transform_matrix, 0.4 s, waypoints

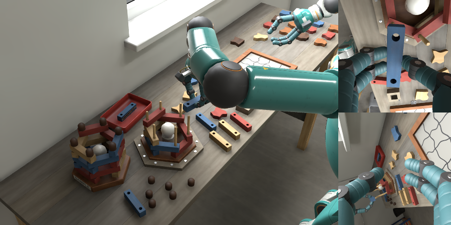R 489 -165 197, 56 66 -51, -33 -39 -86, 28, tips 0 -23 146, 12 22 147, -12 22 147. L 449 309 185, 0 0 -100, 99 -11 0, 14, tips 0 16 144, 12 -15 146, -12 -15 146. Base. Camera -150 1027 924, 54 -54 -65, -71 -70 0
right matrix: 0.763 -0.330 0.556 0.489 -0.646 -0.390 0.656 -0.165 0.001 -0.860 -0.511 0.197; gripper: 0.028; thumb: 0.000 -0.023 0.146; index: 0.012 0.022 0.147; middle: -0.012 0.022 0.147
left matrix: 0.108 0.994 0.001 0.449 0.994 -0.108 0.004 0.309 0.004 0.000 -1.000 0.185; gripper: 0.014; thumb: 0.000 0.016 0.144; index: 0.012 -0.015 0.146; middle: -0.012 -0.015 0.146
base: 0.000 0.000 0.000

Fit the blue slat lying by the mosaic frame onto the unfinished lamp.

right matrix: 0.763 -0.330 0.556 0.489 -0.646 -0.390 0.656 -0.166 0.000 -0.859 -0.511 0.197; thumb: 0.000 -0.023 0.145
left matrix: -0.101 0.995 -0.006 0.440 0.995 0.101 0.005 0.376 0.005 -0.006 -1.000 0.176; gripper: 0.000; thumb: 0.000 -0.006 0.133; index: 0.012 0.003 0.138; middle: -0.012 0.003 0.138
